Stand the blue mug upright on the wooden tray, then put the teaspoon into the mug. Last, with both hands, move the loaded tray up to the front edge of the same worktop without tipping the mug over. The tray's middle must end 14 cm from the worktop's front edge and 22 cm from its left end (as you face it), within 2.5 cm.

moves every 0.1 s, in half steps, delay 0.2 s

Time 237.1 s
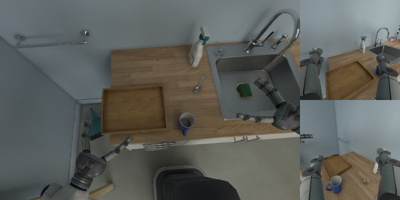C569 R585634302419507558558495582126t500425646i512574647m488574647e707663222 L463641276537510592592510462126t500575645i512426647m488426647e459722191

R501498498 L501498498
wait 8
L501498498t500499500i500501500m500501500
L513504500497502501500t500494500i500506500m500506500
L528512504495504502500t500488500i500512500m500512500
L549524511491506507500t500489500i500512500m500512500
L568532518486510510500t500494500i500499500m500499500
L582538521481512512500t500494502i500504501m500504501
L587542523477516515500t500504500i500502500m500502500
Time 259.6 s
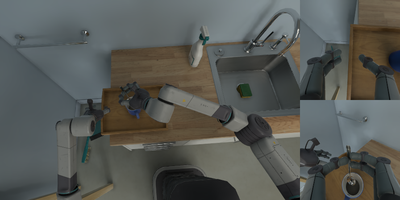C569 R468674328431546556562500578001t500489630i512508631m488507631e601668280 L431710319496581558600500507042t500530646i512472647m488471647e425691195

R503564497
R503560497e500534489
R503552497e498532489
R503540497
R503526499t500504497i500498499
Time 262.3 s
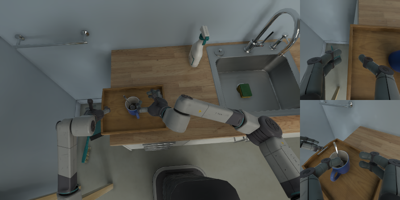C569 R497688324452559565582505557041t500470630i512529631m488529631e617676282 L431710319496581558600500507042t500530646i512472647m488471647e425692195

R566552505474550484500e485458512
R563560504474550484500e481474506
R560564505477546487500e480490501
R552566504481538489500e487490500
R536558500488524493500e491494501
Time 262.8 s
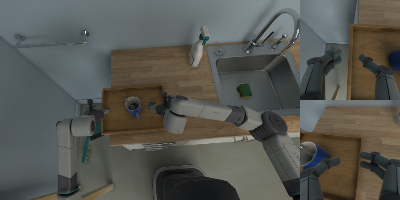C569 R515704326489577563599502515042t500470630i512529631m488529631e616667284 L431710319496581558600500507042t500530646i512472647m488471647e425692195

R519540501
R509526499498502499500
hold
hold
hold
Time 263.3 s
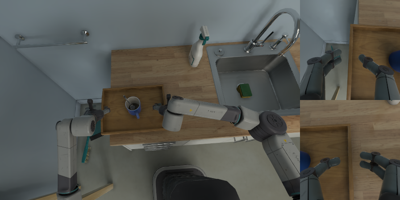C569 R518713327495580560600500508042t500470630i512529631m488529631e616667284 L431710319496581558600500507042t500530646i512472647m488471647e425692195

R502506501t500506500i500495500m500495500 L503506499t500495500i500505500m500505500
R501516503 L503516499
R501528504t500505500i500495500m500495500 L503526499t500495500i500505500m500505500
R499534502i500495500m500495500 L503530499t500499500i500501500m500501500
R501534498t500501500 L503530499t500492498i500506499m500506499
R501524498t500502500 L503522499t500497500i500503500m500503500
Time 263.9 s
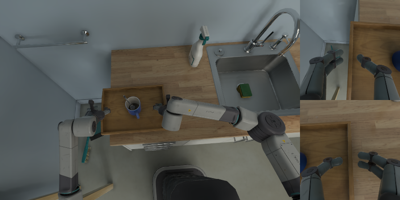C569 R518718328496580560600500508031t500476630i512524631m488524631e615670283 L431716319496581558600500507032t500525646i512476647m488476647e426693194

R503512499t500499499i500498499m500498499 L501510496t500495499i500505499m500504499
Rt500503498i500496498m500496498 L501500496t500501501i500499500m500500501
Rt500500499i500499500m500499500 Li500499500m500499500
Rt500503499i500497499m500497499 Lt500499500i500502500m500502500
Rt500501501i500499501m500499501 L503496499t500495500i500504500m500505500
Rt500504501i500496501m500496501
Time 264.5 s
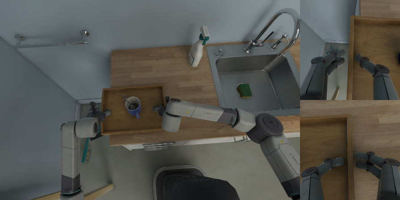C569 R518722328495579560600500508024t500478628i512519630m488519630e615671283 L431719319496581558600500507025t500521645i512480646m488479647e427694193

Rt500504501i500496501m500496501 Lt500496500i500504500m500505500
Rt500504500i500495500m500495500 Lt500495500i500504500m500505500
Rt500504500i500495500m500495500 Li500504500m500505500
Ri500495500m500495500 Lt500495500i500504500m500505500
Rt500503500i500499500m500495500 Lt500501500i500504500m500505500
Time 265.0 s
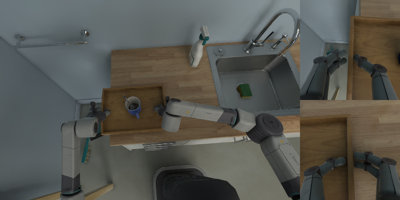C569 R518722328495580560600500508015t500483629i512514631m488514631e615671283 L431719319496581558600500507012t500515645i512485646m488486647e427694193

Rt500504500i500501500m500500499 Li500504500m500505500
Rt500504500m500501499 Lt500499499i500499500m500501499
Rt500504500 Lt500486495i500506497m500507496
Rt500502498i500496498m500496498 Lt500477489i500514493m500514493
Rt500507495i500490495m500490496 Lt500477488i500515493m500515493
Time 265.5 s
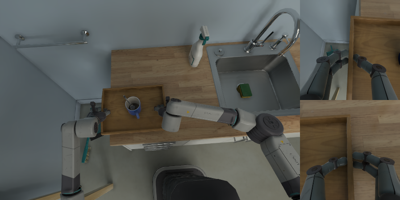C569 R518722328495580560600500508009t500488630i512514631m488513631e615671283 L431719319496581558600500507008t500515646i512489646m488491647e427694193

Rt500513490i500486492m500486493 Lt500477488i500517493
R501494496t500515489i500486492m500486492 Lt500475486i500518491m500516493
R501488496m500486493 L501488496t500472484i500520490m500518492
R502478494t500515489 L504480495
R512468491 L513470492t500473484
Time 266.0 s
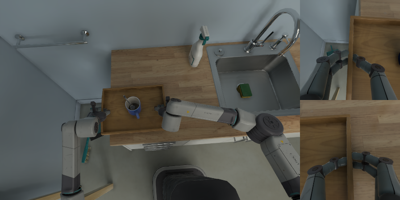C569 R518722328496580560600500508005t500489629i512511630m488510630e615671283 L431719319496581558600501507003t500512645i512490646m488493645e427694193

R524466487 L524466487m500518491e501500503
R539472480 L537472479e503504497
R548482473 L548480473e505506491
R553492470 L553490470
R556494469 L555494471
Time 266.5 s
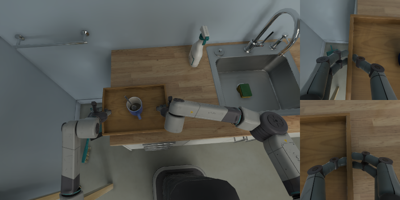C569 R524717325496579561600500508005t500488629i512510630m488510630e622669284 L436714316495581558600501507003t500511645i512489646m488493646e427694192

R553498470 L553498472
R548502473500502500500 L548502473
R538512478 L538510478i500521489
R525518484 L525518484
R513518492 L512518491
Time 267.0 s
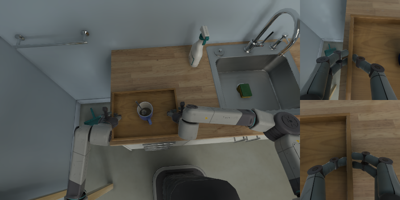C569 R537718318497579561600499507005t500489629i512510630m488510630e634670284 L450715309495581559600501507003t500511645i512489646m488493646e428695188

R506512496 L506514496
R503506497t500516488i500488494 L503506497
hold
R503496497499500504500
hold
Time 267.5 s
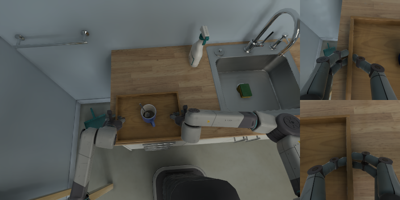C569 R539722317497579561600499507004t500489629i512510630m488510630e635671283 L452719308495581558600501507003t500511645i512490646m488493645e429696187

hold
L501494496500500500500
hold
hold
hold
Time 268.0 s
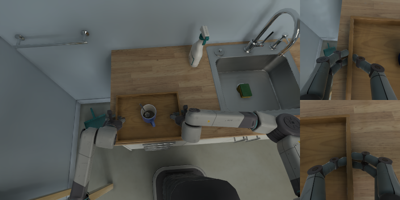C569 R539722317496580560600500506004t500488629i512510630m488510630e636672283 L452719308495581558600501507003t500511645i512490646m488493645e428696187

L501494496500500500500
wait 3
Ri500489494 Lt500474485m500516492
R503496499500498500500t500508495i500495498m500494497 L503496499t500487494i500510496m500508497
Rt500499500i500499500m500499500 Lt500501500i500500501m500500501
Ri500501500m500501500 Li500499500m500499500
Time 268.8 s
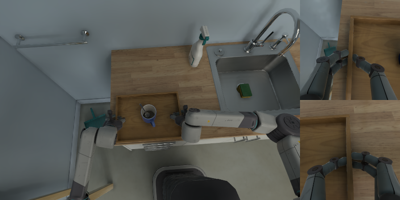C569 R539722317496580560600499507005t500488629i512510630m488510630e636671283 L452719308495582557600502507003t500512645i512489646m488493645e428696187

Rt500498500i500501500m500502500 Lt500501500i500499500m500498500
Rt500499499i500502499m500503500 Lt500501500i500498499m500497500
Rt500497499i500503499m500504500 Lt500503499i500497499m500496500
Rt500491499i500509499m500509500 Lt500510500i500490500m500486501
Rt500490500i500509500m500509500 Lt500509500i500492501m500486501
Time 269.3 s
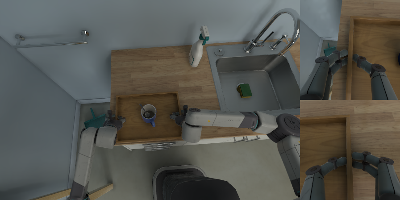C569 R539722317496580560600500507011t500485630i512513630m488513630e636671283 L452719308495581558600501507009t500515645i512486646m488490646e428696187

Rt500494500 Lm500491501
Lt500502500i500498500
hold
Rt500502500i500499500m500499500 Li500499500m500499500
R501488498t500496500i500505500m500505500 L501488496t500506500i500493500m500494500
R501474498t500490501i500511500m500511500 L501478498503500499500t500511500i500489500m500489500
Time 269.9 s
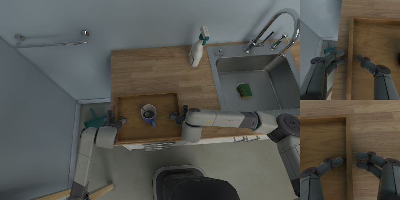C569 R539722317496580560600500507027t500477629i512521630m488521630e636671283 L452719308495582558600501507029t500524645i512478646m488478647e428696187

R503454497t500489502i500511502m500511502 L501458498i500490500
R506438496 L499438496
R515426495i500503501 L490424492e485480518
R527424491t500499500m500501500 L479422486e487480512
R541426487 L468426482e489480502
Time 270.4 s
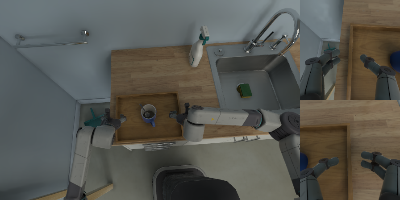C569 R541708316496580560600500507050t500466631i512532632m488532632e637666284 L450705307495581559600501507050t500534645i512467647m488467647e426692189

R551436482 L459434477e491484495
R547450483 L459450477
R537464486 L466466481
R524478494 L478478490
R511490498
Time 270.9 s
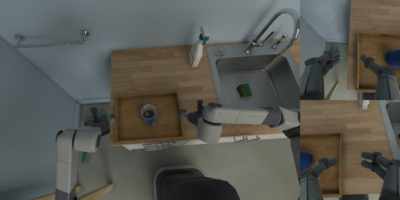C569 R551696313496580560600500508050t500466631i512533632m488533632e647660284 L441693303496581559600500507050t500534645i512467647m488467647e424689188

L501494496
L503496497
hold
hold
hold
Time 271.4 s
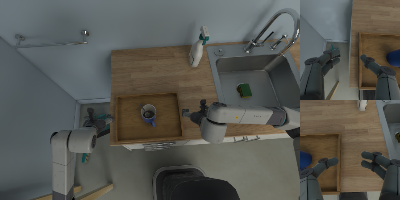C569 R552695313496580560600500507050t500466631i512533632m488533632e648659283 L440692302496581559600501507050t500534645i512467647m488467647e424689187

hold
hold
hold
hold
hold
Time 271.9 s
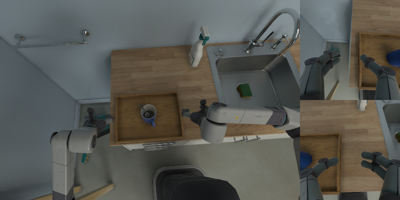C569 R552695313496580560600500507050t500466631i512533632m488533632e648659283 L440692302495581559600501507050t500534645i512467647m488467647e424689187

done
